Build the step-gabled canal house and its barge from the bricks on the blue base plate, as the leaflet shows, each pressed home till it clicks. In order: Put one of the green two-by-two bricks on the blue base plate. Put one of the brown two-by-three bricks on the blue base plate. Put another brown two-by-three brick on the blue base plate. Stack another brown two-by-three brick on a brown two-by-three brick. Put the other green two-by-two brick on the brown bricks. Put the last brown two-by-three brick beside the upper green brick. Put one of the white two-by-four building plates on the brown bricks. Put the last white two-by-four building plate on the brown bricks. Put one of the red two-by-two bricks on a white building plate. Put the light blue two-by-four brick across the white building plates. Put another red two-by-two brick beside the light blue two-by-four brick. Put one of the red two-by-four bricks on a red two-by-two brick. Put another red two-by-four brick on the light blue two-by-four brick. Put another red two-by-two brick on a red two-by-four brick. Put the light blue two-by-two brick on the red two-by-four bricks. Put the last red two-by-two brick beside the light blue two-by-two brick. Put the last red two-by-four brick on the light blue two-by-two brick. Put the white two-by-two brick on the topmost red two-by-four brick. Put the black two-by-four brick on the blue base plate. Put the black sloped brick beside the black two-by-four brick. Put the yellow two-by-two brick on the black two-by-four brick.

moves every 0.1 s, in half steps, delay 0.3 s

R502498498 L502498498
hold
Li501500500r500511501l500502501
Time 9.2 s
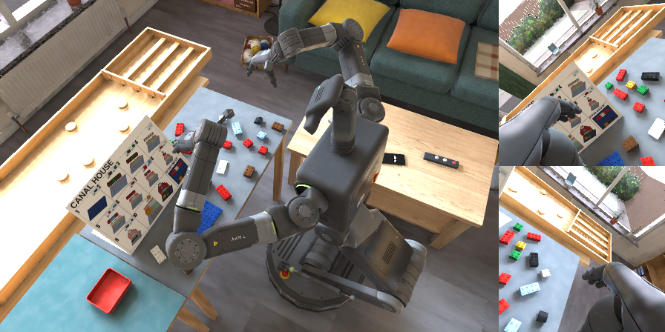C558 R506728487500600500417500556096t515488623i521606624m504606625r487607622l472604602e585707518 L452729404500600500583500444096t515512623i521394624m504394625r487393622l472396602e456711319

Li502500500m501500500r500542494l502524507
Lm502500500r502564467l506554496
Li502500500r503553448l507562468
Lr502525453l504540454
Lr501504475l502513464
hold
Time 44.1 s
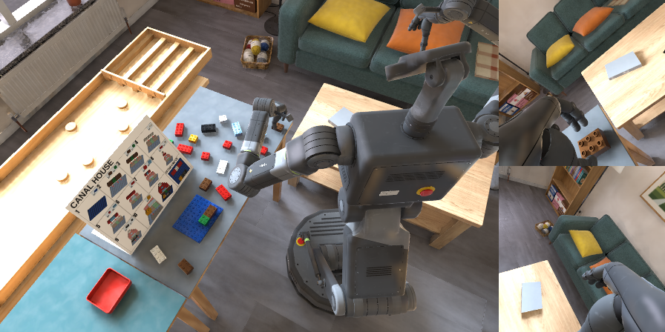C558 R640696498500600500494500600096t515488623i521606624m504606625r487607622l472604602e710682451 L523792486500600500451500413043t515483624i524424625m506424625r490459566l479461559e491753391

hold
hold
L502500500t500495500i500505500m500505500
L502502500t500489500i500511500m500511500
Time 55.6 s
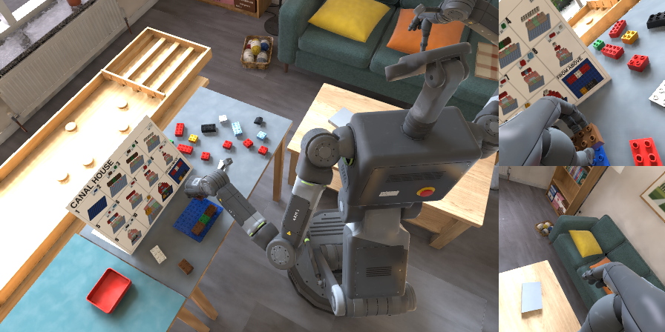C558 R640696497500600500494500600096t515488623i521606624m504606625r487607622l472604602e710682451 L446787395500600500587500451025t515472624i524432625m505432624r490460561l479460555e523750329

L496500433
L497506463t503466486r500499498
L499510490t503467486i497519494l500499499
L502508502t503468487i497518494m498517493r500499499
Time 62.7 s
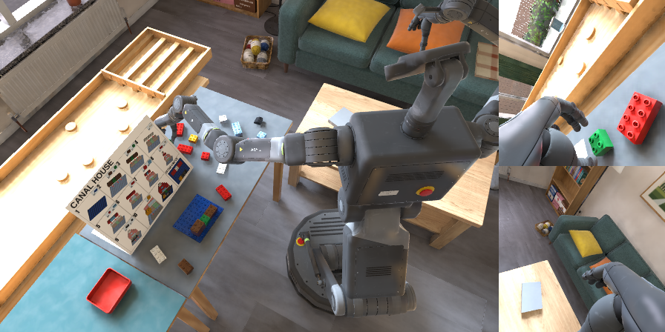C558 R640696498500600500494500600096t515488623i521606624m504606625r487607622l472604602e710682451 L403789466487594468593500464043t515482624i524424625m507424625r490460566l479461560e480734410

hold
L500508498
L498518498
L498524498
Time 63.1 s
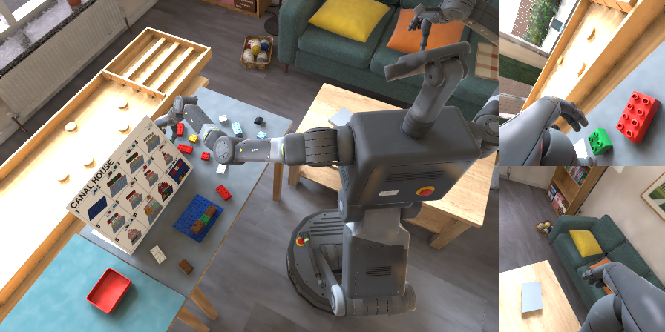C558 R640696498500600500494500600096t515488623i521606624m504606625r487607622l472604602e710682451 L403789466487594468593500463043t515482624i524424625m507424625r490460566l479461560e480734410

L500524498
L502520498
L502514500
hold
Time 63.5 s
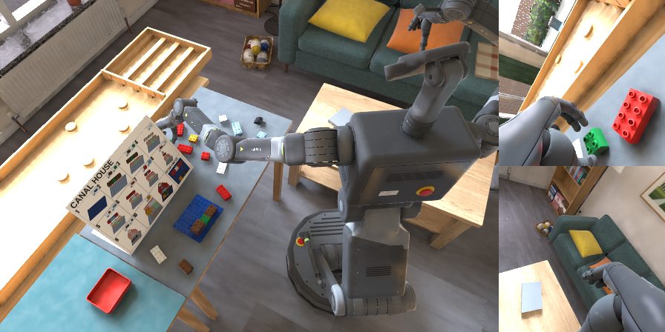C558 R640696498500600500494500600096t515488623i521606624m504606625r487607622l472604602e710682451 L403793466488594468593500464043t515482624i524424625m507424625r490460566l479461560e481734411

L502500498
hold
hold
hold
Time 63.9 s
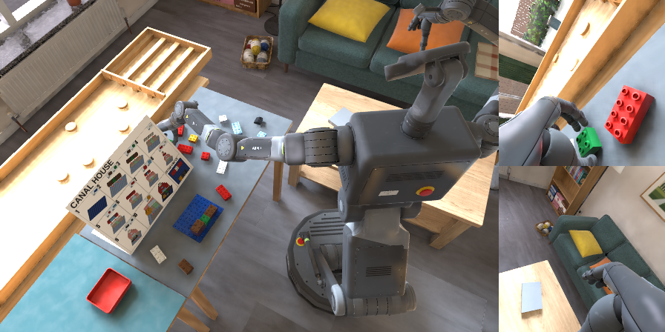C558 R640696498500600500494500600096t515488623i521606624m504606625r487607622l472604602e710682451 L403796466488594468593500463043t515482624i524424625m507424625r490460566l479461560e482735413

hold
L500496498
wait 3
Lt500495500i500505500m500505500
L502498498t500490500i500511500m500511500
Lt500489500i500512500m500512500
Lt500497500i499502500m499502500
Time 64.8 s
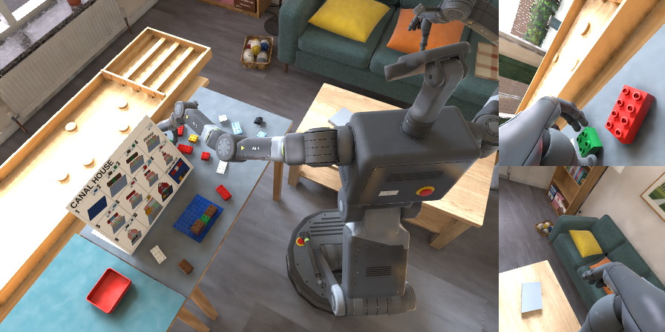C558 R640696498500600500494500600096t515488623i521606624m504606625r487607622l472604602e710682451 L403796466487594468593500463043t515482624i524424625m507424625r490460566l479461560e482735413

Lt502483496i498506498m499506497r500500498l500499498
L502494498t504467488i498513495m499513494r500500497l500500497
L502476498t505460482i498520493m499519491
L502450498r500500497l501500497
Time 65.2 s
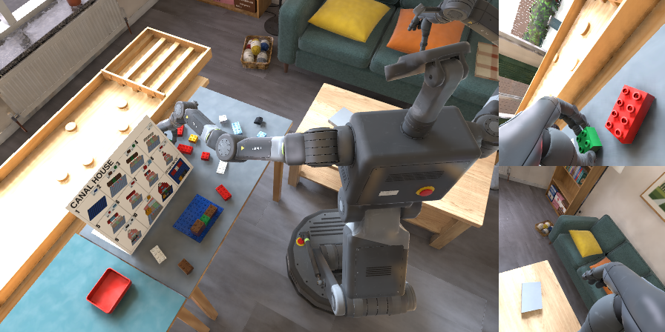C558 R640696498500600500494500600096t515488623i521606624m504606625r487607622l472604602e710682451 L403796466487594468593500463029t515476625i524432626m506432626r490460566l479461560e482735413

L508422497t504461482i497523492m499521491r500500497
L524404499l501499498
L559412500500502500500i497522492r500500497l500500498
L593430501t504464484i497520493m499519492l500500498
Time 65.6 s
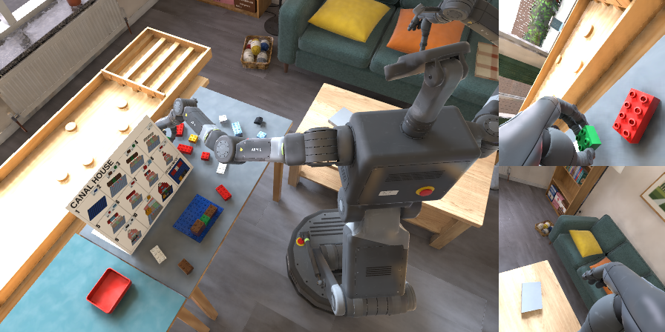C558 R640696498500600500494500600096t515488623i521606624m504606625r487607622l472604602e710682451 L403790466487594468593500464025t516472624i524432625m506432625r491460562l479461556e481735411

L614462492498504498500t503466486i498519494m499517493r499500497l500500498
L619482477498504498500t503468487i498518494r499499498l500499498e501522436
L605496445498504498500t503469488m500516494
L587498414500504498500t502470488i498517495r500499499
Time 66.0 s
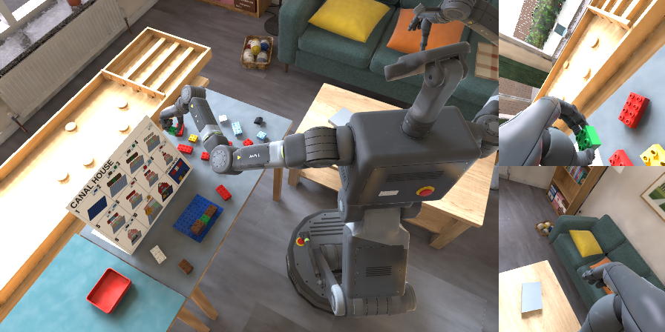C558 R640696498500600500494500600096t515488623i521606624m504606625r487607622l472604602e710682451 L413775466486594468593501462025t515473624i523432625m506433625r491460559l479460554e478735401

L564500392500504498500m500515494r500499499l500499499
L552500380498506498500t502471489i498516495
L538500376r500499499
L530498375498504500500t503472490r500498499
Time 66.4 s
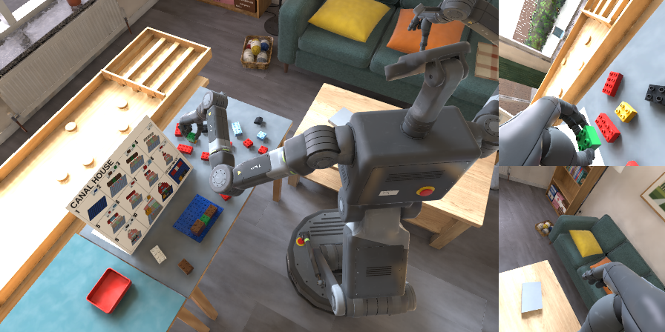C558 R640696498500600500494500600096t515488623i521606624m504606625r487607622l472604602e710682451 L436773453485594469591501459025t515473624i524432625m506432625r490459557l479459552e478739384

L525498370498504500500m499515494
L521498370498504500500i498515495
L517500371498504500500e579492384
L516500373498504500500e585482387
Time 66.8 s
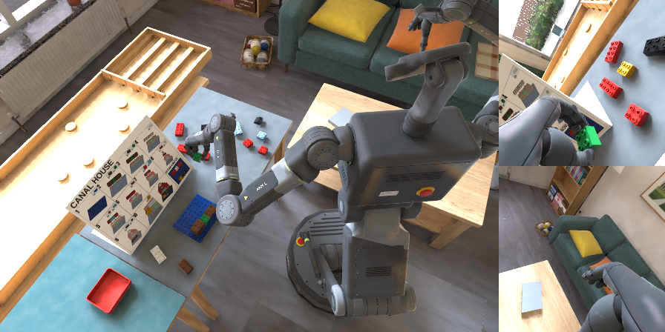C558 R640696498500600500494500600096t515488623i521606624m504606625r487607622l472604602e710682451 L443773428484594470589501455026t515473624i524433625m506432625r490458556l478459551e484742358

L516500375498504500500t503470489i499516495e599488401
L518504375500504500500e619504420
L515510385500504500500e629522448
L515520397e625532476
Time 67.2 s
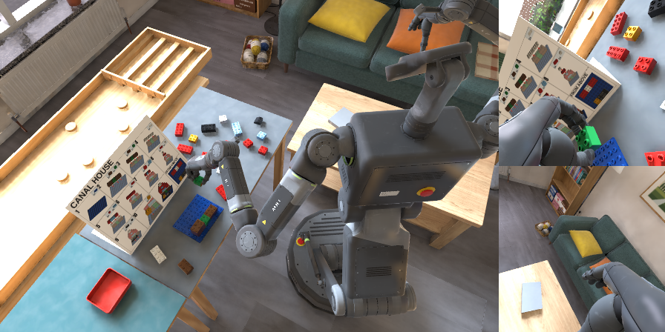C558 R640696497500600500494500600096t515488623i521606624m504606625r487607622l472604602e710681451 L447773401483594470588500452026t515473624i523433625m506433625r490457556l478459551e501741334

L511532427498502500500e593524489
L506538456e557510494
L503532482
L501520496
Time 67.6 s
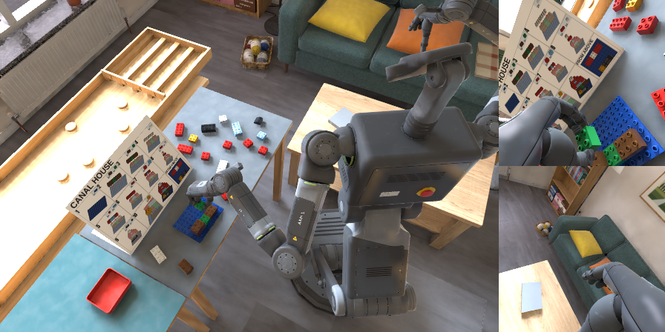C558 R640696497500600500494500600096t515488623i521606624m504606625r487607622l472604602e710682451 L450776378483594471587500450026t514473624i524433625m506432625r490457556l478459551e526744322

L500510502
hold
hold
hold
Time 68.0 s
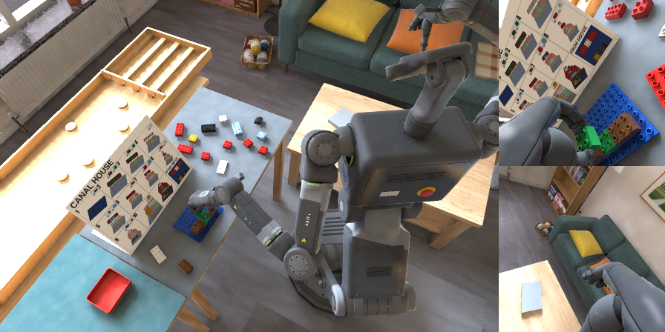C558 R640696497500600500494500600096t515488623i521606624m504606625r487607622l472604602e710681451 L450782374483594470586500450026t514473624i524433625m506432625r490457556l478459551e534746321

hold
hold
L499500506
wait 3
L502500500
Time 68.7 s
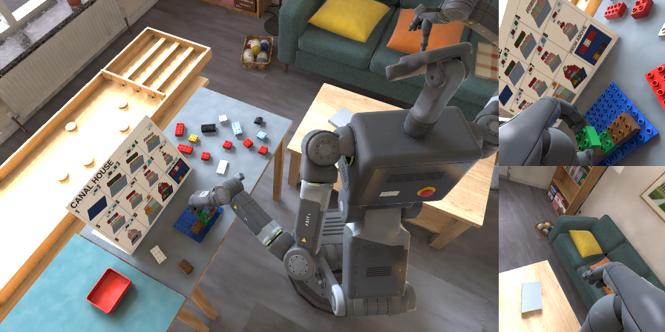C558 R640696497500600500494500600096t515488623i521606624m504606625r487607622l472604602e710681451 L450783375483594470586500450026t514473624i524433625m506432625r490457556l478459551e534746322

L504504499
L504512499
L502518500
L500518502
L500516500
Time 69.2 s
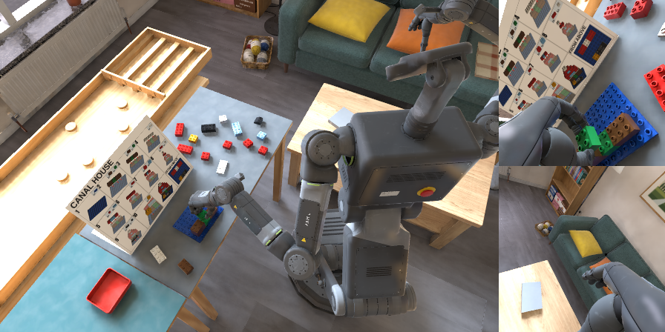C558 R640696497500600500494500600096t515488623i521606624m504606625r487607622l472604602e710681451 L450783375483594470586500450026t514473624i524433625m506432625r490457556l478459551e534746322

L500514500
L500510502
L500508502
L500506502
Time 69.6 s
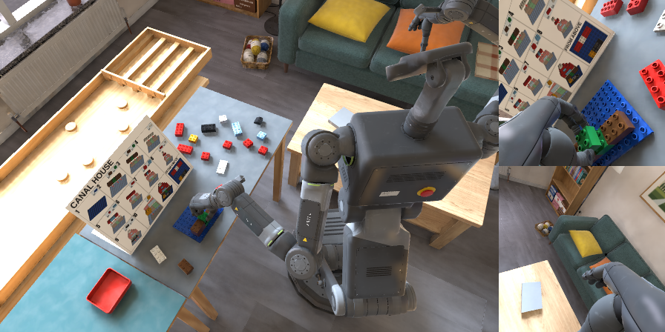C558 R640696497500600500494500600096t515488623i521606624m504606625r487607622l472604602e710681451 L450787374483594470586500450026t514473624i524433625m506432625r490457556l478459551e536747323

hold
hold
L500508502
L500514502
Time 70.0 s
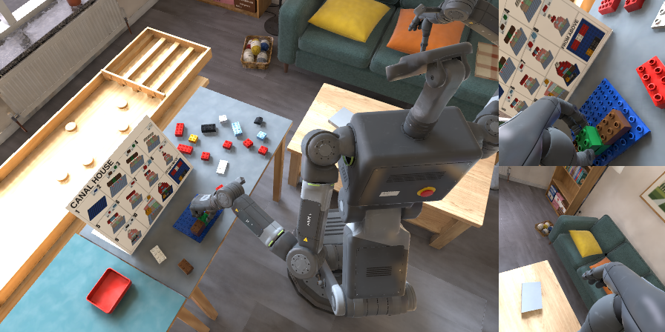C558 R640696497500600500494500600096t515488623i521606624m504606625r487607622l472604602e710681451 L450789374483594470586500450026t514473624i524433625m506432625r490457556l478459551e536748323

L500518500
L500522500
L500520500
L500516500t505468487i497516495
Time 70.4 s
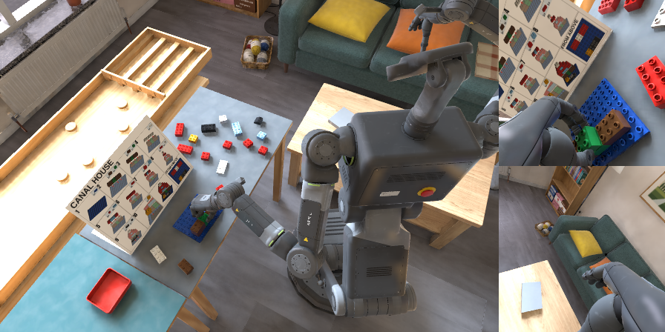C558 R640696497500600500494500600096t515488623i521606624m504606625r487607622l472604602e710681451 L450790374482594470586500450025t514473624i524433625m506433625r490457556l478459551e536748323

L500510500t505467487m500516494
L500504500t505466487i498517495
L500504500t506465485i498518494m500517493
L500504500t505464485
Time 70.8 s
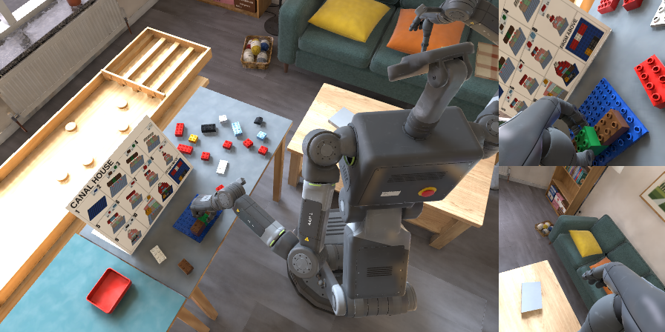C558 R641696497499600500494500600096t515488623i521606624m504606625r487607622l472604602e710681451 L450790375482594470586501450025t513473624i523433625m506433625r490457556l478459551e537749324

Lt505465485
Lt505466486
Lt503474491i499513496m499513495
L500502500t501491498i500504499m500505499
L500500500t500501500i500499500m500499500
Lt500501500i500499500
L500496500t500501500i500498500m500498500
L499478496500498500500t500502500i500498500m500498500
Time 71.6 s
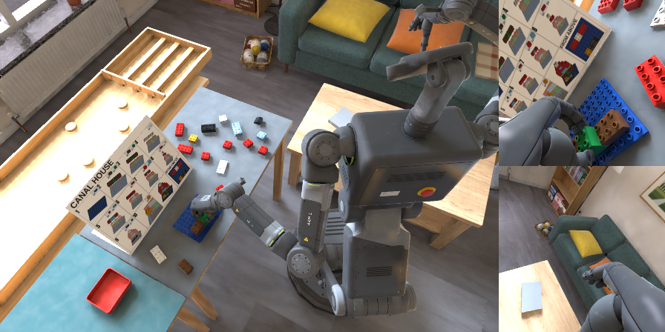C558 R640696497500600500494500600096t515488623i521606624m504606625r487607622l472604602e710681451 L450790374482594470586500450026t514474624i523433625m506433625r490457556l478459551e537749324

L496456487502490500500t500506500i500494500m500494500r500501501l500501501
L487452466507472497500t501508500i500493500m500493500r500501502l501502503
L479462446511454496500t501505500i500495500m500495500r500502506l500502505
L475478436513444496500r500501504
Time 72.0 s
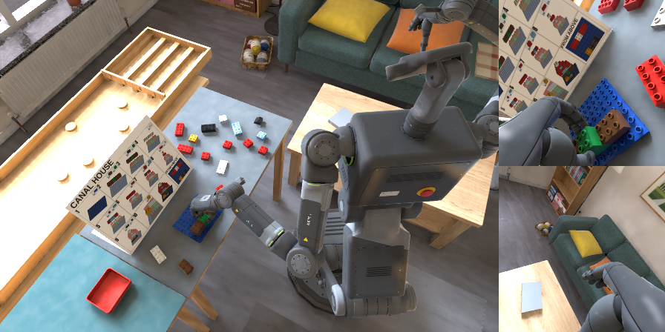C558 R640696497500600500494500600096t515488623i521606624m504606625r487607622l472604602e710681451 L450789374483594470587500450031t514476624i523430625m506430625r490457556l478459551e536748323

L477490438515440496500r500503504
L478496440514440498500r500502503l501500502
L478498440514440500500r500501503
L481498439514440502500l501500502
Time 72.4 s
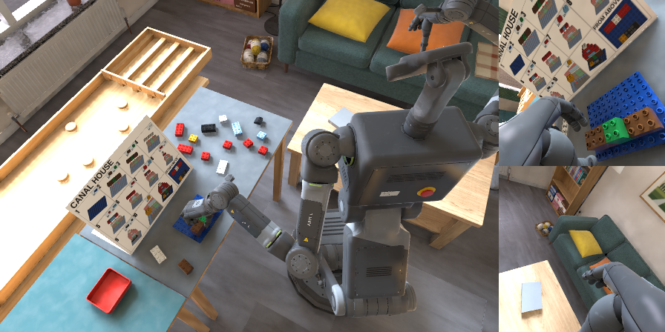C558 R640696497500600500494500600096t515488623i521606624m504606625r487607622l472604602e710681451 L447781364493596473597500476044t514483624i523424625m506424625r490459561l478461555e535749324

L481498439514440504500l500500502
L482498441513440506500r500499502e483516522
L481500439513440506500e481514521
L481506437511440508500l500500501e480514523
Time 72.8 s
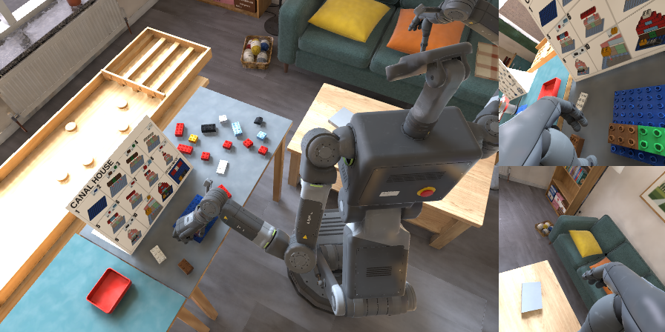C558 R640696497500600500494500600096t515488623i521606624m504606625r487607622l472604602e710681451 L443781352503599484598500519044t515483624i523424625m506424625r490461564l479461557e533754330

L481516435509442507500
L485530449505458507500
L490538468503476505500
L496528485
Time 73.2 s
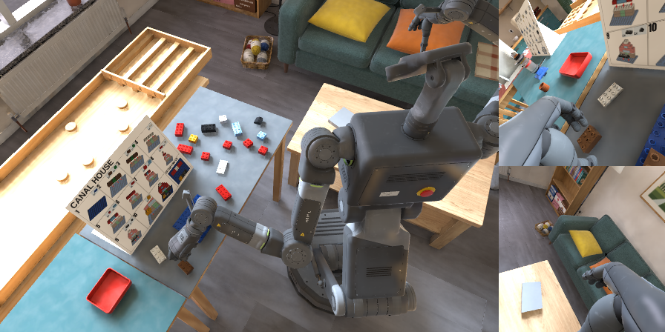C558 R640696497500600500494500600096t515488623i521606624m504606625r487607622l472604602e710682451 L439782339503600496581500559044t515483624i523424625m506424625r490460566l479461559e530757335

L501510496500496502500
hold
hold
L502508502
